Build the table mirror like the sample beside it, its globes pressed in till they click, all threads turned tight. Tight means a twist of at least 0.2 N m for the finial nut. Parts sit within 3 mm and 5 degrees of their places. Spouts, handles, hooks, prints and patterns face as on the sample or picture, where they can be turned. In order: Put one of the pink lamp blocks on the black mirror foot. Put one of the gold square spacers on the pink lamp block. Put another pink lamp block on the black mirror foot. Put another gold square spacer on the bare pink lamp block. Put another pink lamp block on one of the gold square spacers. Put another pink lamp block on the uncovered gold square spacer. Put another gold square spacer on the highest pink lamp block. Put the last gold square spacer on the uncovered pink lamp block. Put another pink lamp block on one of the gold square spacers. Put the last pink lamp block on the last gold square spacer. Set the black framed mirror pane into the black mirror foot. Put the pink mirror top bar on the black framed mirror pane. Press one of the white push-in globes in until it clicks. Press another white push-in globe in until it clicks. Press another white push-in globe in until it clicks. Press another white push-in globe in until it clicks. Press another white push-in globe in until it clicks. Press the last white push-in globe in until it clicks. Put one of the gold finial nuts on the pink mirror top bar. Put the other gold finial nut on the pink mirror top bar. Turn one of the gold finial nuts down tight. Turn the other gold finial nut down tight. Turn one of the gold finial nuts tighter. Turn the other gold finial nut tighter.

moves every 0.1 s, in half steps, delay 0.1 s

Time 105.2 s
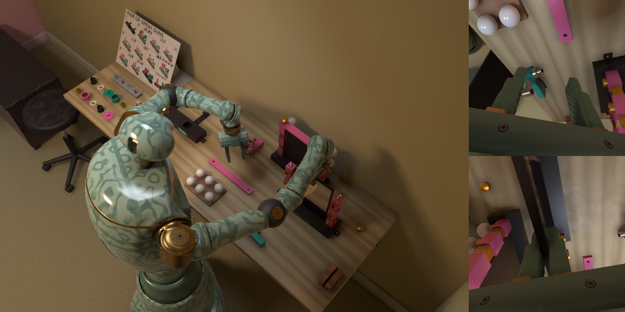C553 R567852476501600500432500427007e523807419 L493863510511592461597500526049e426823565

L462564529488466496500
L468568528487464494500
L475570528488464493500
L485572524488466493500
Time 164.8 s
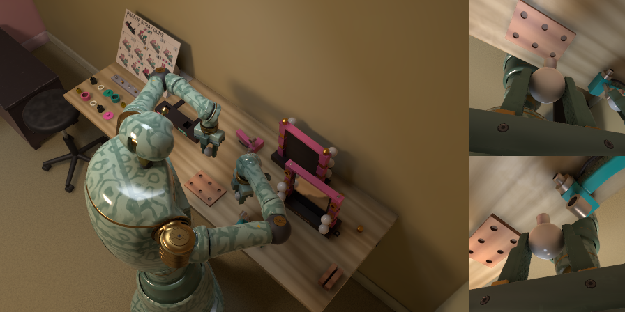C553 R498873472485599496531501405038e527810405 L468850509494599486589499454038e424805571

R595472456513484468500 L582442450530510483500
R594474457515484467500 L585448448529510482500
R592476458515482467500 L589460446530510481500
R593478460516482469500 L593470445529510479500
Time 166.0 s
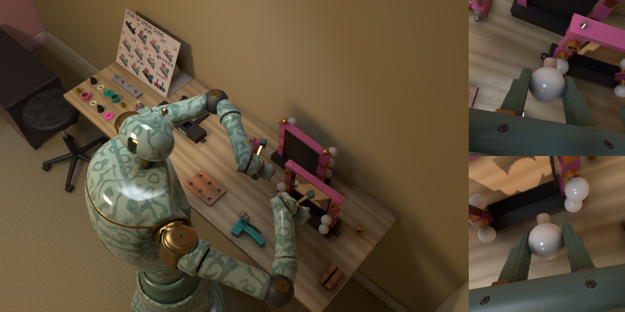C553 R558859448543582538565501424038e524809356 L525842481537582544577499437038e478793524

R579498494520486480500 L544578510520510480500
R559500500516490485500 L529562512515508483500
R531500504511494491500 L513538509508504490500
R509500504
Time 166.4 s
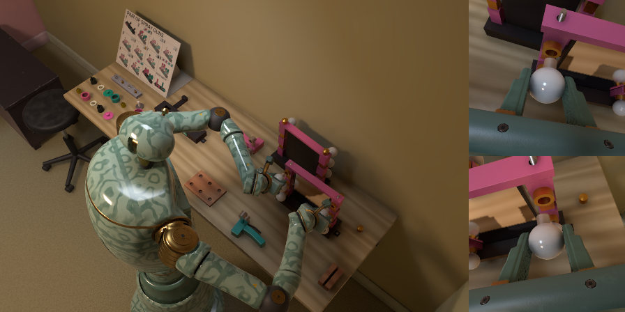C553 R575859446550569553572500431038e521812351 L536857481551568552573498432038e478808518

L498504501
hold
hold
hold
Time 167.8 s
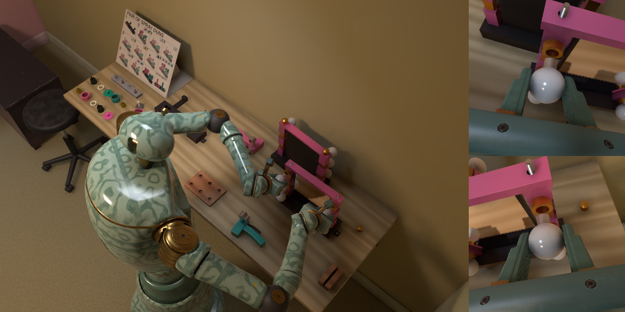C553 R577859448551567555573500432038e521812351 L537859483552567553573498431038e478810518

R510500512 L512498516
R513498513 L512498516
R514498515 L512498516
R514498515 L512500516
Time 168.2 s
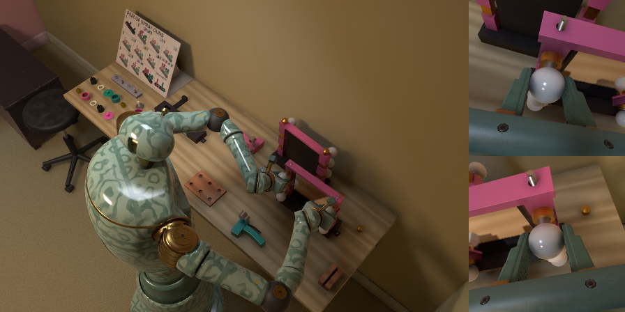C553 R580859451551567555573500432038e522813354 L540859486552567553573498431038e477810520

R511498514 L511500514
R511500514 L514500517
L511500514
R507500507 L508500509
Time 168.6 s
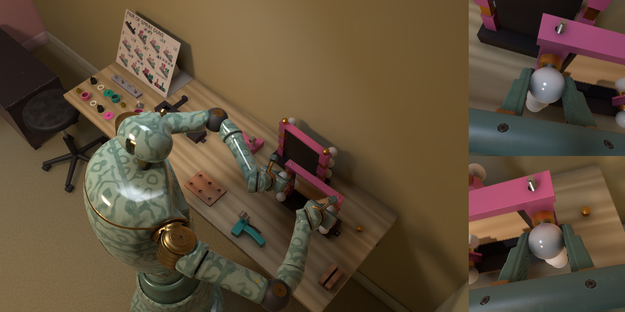C553 R580859451551567554573500432038e523813357 L541859486552568552572498431038e477810520

R501500502 L503500505
R496500498 L498500501
R495500496 L497500499
L497500499
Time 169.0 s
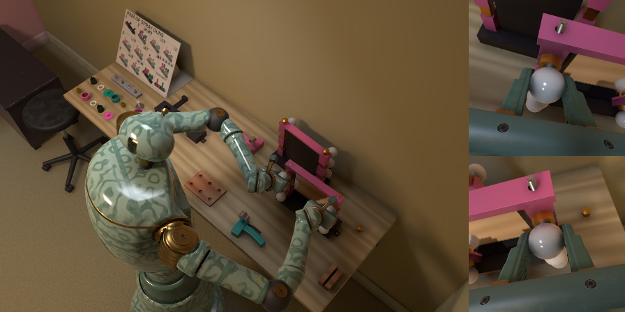C553 R580859451551567555573500432038e523813356 L540859486552567552572498431038e477810520

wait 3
R497498499
L497498499
L498498497
hold
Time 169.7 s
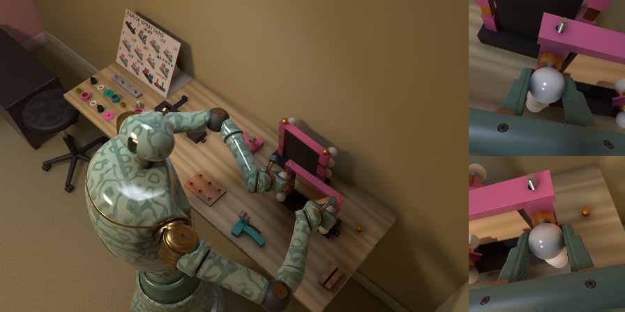C553 R580859451551567555573500432038e523813355 L540859486552567553573498431038e477810520

hold
L497498499
hold
R496498498500500500518
hold
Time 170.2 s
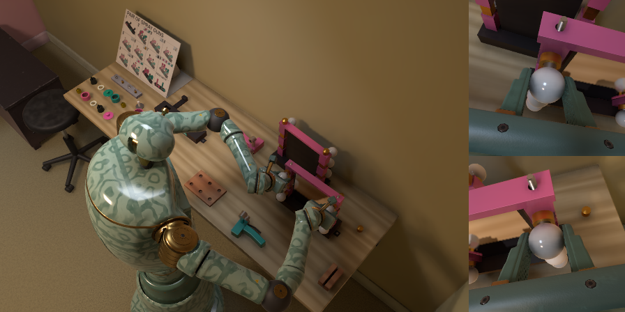C553 R580859451551567555573500432038e523813355 L540859485552567553573498431038e477810520

hold
hold
R496494498 L501500502
R489486490 L503498505
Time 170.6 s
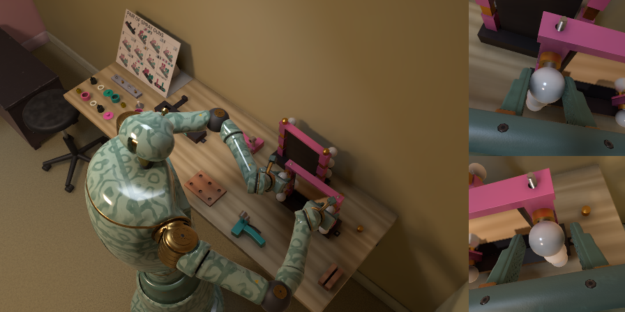C553 R580859450551567555573500432056e522813355 L540859485552567553573498431038e477810520

R485474484 L508498509
R483464480 L510498512
R485460484 L512498516
R490462492 L516498518
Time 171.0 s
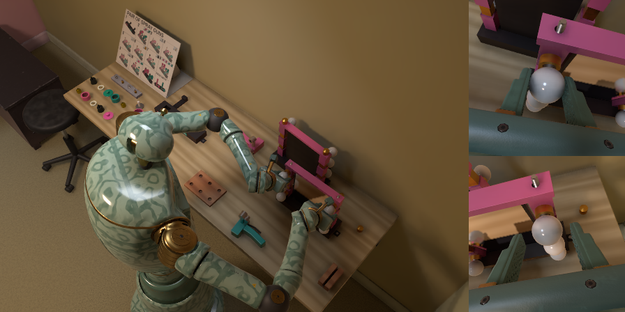C553 R576852447551566555573500432056e521810351 L541859486552568552572498431038e477810520

R498472497 L514498515
R501488502 L509500511
L502500503
L497498499
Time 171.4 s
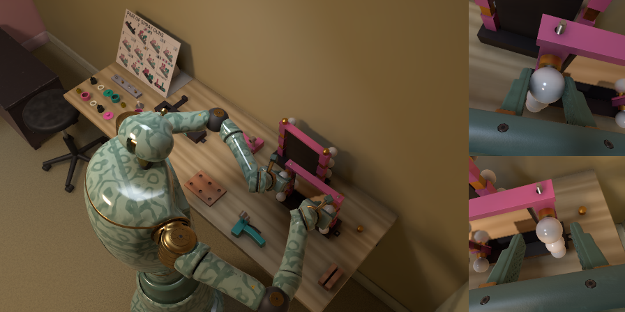C553 R575848446551566555573500432056e521807349 L541859486551568553573498431038e477810520

L495498496
hold
hold
hold
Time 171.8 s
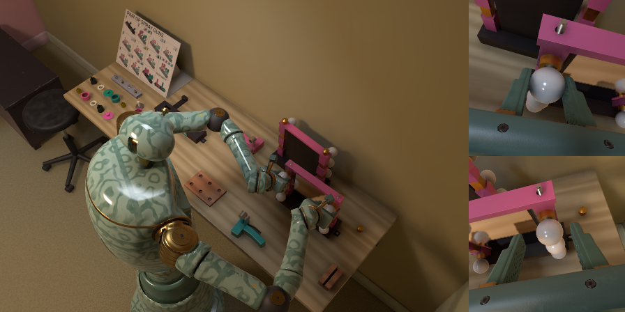C553 R576848446551567555573500432056e521807349 L540859486552567553573498431038e477810520

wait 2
R498498497
hold
R498498497
R499498498
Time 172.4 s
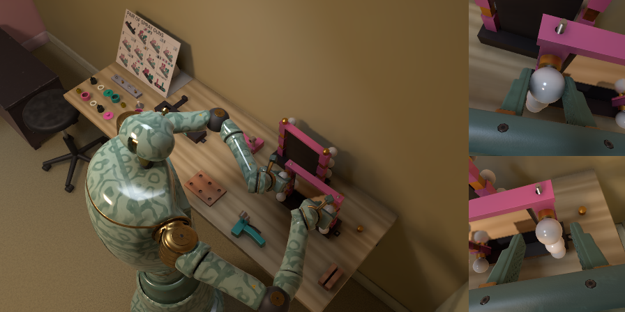C553 R576848446551567555573500432056e521807348 L540859486552567553573498431038e477810520

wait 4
L495498496
hold
hold
hold
L497500495500500500518
hold
L496498498
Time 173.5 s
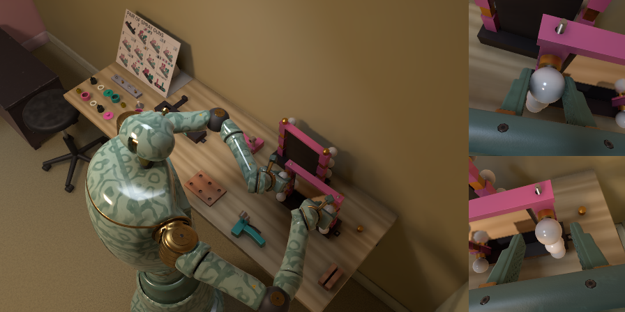C553 R576848446551567555573500432056e521807348 L540859486552567553573498431046e477810520

hold
R498494501 L495494496
R498484501 L487484487
R499476498 L480466480
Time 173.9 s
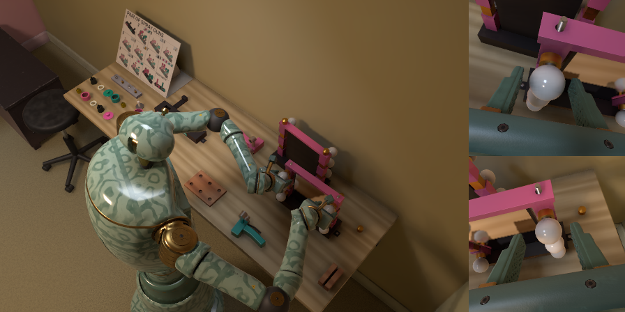C553 R576848446551567555573500432056e521807348 L540859485552567553573498431056e477810519

R499474498 L477446475
R498480501 L480430480
R498490501 L488416489
L495416496
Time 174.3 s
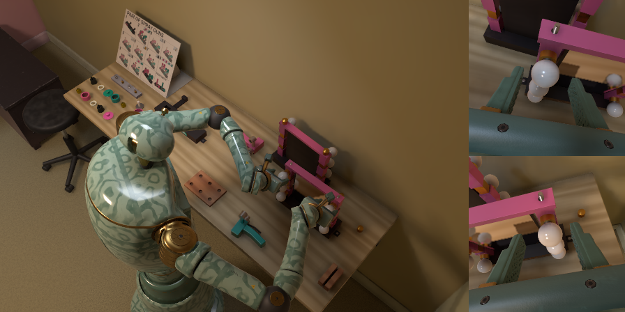C553 R576843446551567555573500432056e521805348 L535849481552567553572498431056e479804519

L501426502
L505450504
L502476503
hold
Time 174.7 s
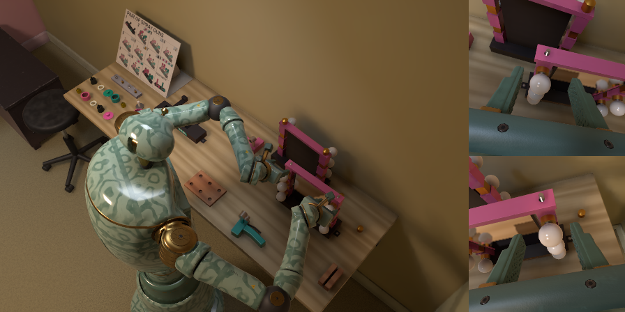C553 R575843446551567555573500432056e521805348 L535834481552567553572498431056e479793519

hold
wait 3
L501500502
hold
hold
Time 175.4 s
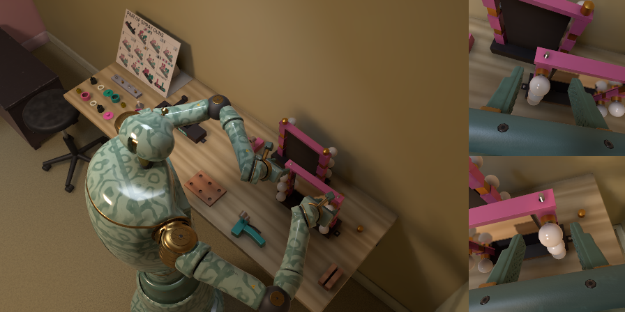C553 R575843446551567555573500432056e521805348 L536833481552567553573498431056e479792519

hold
B501498500
B504491500
B508481500
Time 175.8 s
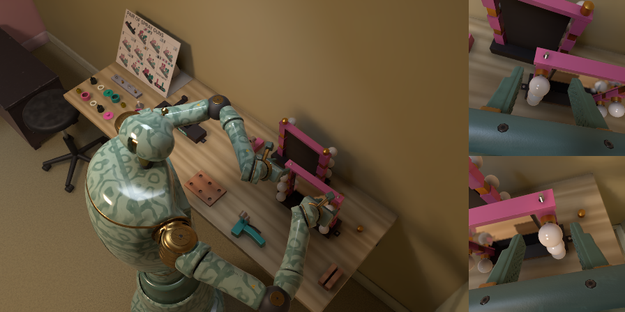C553 R576843445551567555573500432056e521805348 L536833481552567553573498431056e480792519

B512470500
B516461500
R502500496 B519454501
B522447501
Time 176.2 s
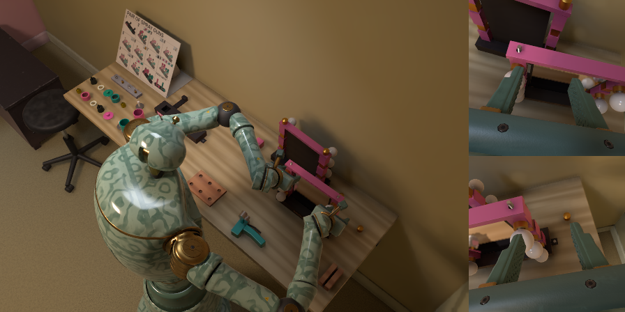C553 R586843435551567555573500432056e530805340 L546833471552567553573498431056e488792511

B524443501
B525439500
B526438500
B526438501
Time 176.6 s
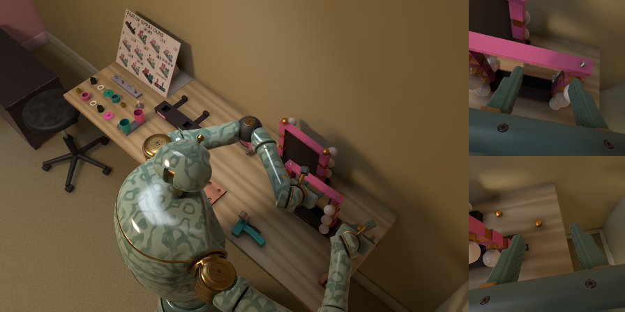C553 R606843417551567555573500432056e548805322 L566834453552567553573498431056e507792493

B525441501
B523444500
B521450500
B518457500
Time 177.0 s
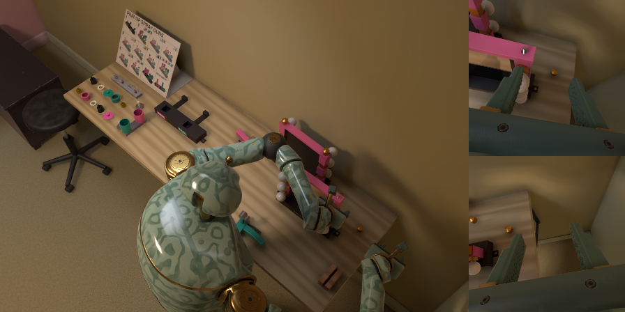C553 R625843399551567555573501432056e568805304 L585834435552567553573498431056e526792475

B514466501
B510476500
B506486500
hold
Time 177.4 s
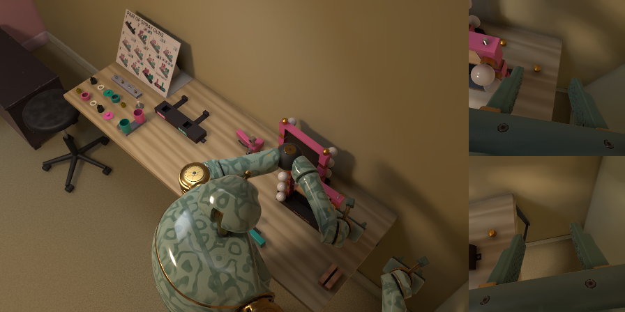C553 R635843390550567555573501432056e580805293 L595834425552567553573498432056e538792464

hold
hold
hold
hold
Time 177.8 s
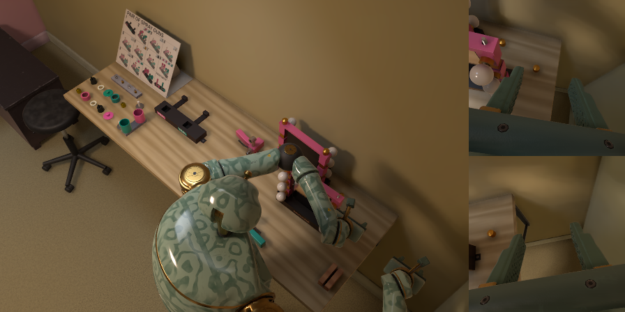C553 R635843390551567555573500432056e581805292 L595833425552567553573498432056e539792463

hold
hold
L506522510
L517548523502500499497
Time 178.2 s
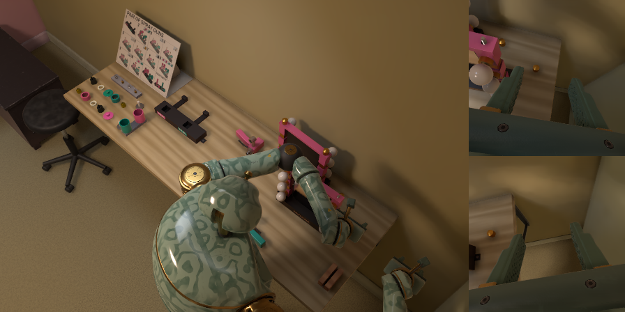C553 R635843390551567555573500432056e581805292 L596834425552567553573498431056e539792463

L524574534503500498500
L528588541504502495495
L530596545504502495500
L530600545504502495496
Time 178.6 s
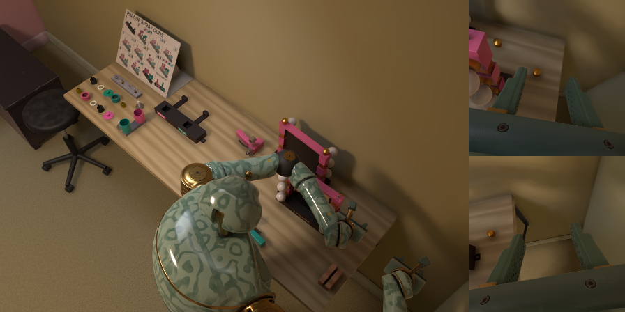C553 R635843390551567555573500432056e581805292 L601850432553565554573498431048e537804465

L532600544504500495500
L532600544504502495500
L531600542504502495500
L531602542504502495500
